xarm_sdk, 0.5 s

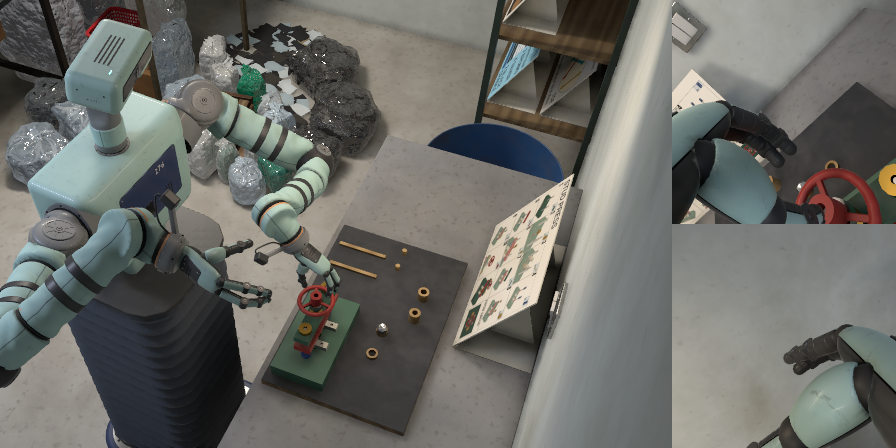R 463 -219 662, 65 71 -28, 71 -69 -9, 81, tips 13 -10 103, 18 89 104, 3 90 105. L 422 59 256, 2 -3 -100, -99 -11 -1, 42, tips 13 -12 104, 20 -67 105, 5 -66 105. Base. Camera 892 -830 1608, -29 60 -75, 90 45 1
right.set_servo_cartesian([463.4, -219.4, 662.0, -162.0, -72.7, 28.6])
right.set_gripper_position(850)
right.move_thumb(12.6, -10.3, 103.3)
right.move_index(17.8, 89.0, 104.3)
right.move_middle(3.4, 89.6, 105.3)
left.set_servo_cartesian([421.7, 59.4, 256.2, -179.2, -1.9, -83.5])
left.set_gripper_position(447)
left.move_thumb(12.8, -11.6, 104.3)
left.move_index(20.3, -66.8, 105.4)
left.move_middle(5.3, -66.4, 104.9)
base.move(0.0, 0.0, 0.0)

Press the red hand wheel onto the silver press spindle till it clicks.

right.set_servo_cartesian([464.1, -220.9, 661.5, -161.9, -72.7, 28.5])
left.set_servo_cartesian([465.5, -18.6, 271.4, -179.1, -1.2, -65.2])
left.set_gripper_position(451)
left.move_thumb(12.1, -11.5, 104.3)
left.move_index(21.0, -67.5, 105.4)
left.move_middle(4.8, -66.7, 105.4)
